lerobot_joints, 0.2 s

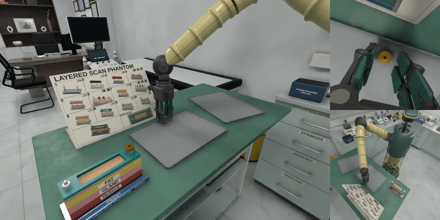R joints 130 23 26 97 -48 -50 52, 791 -214 52, 0 -1 -100, -28 -96 1, 38. Torso joints 626. Camera 404 385 431, 48 -75 -44, -85 -53 -2
{"j1.pos": 129.6, "j2.pos": 23.0, "j3.pos": 25.6, "j4.pos": 96.6, "j5.pos": -48.0, "j6.pos": -49.6, "j7.pos": 52.0, "grip.pos": 34, "t1.pos": 625.7}

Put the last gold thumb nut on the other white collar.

{"j1.pos": 128.9, "j2.pos": 22.6, "j3.pos": 24.9, "j4.pos": 97.0, "j5.pos": -48.6, "j6.pos": -47.7, "j7.pos": 52.8, "grip.pos": 34, "t1.pos": 625.6}
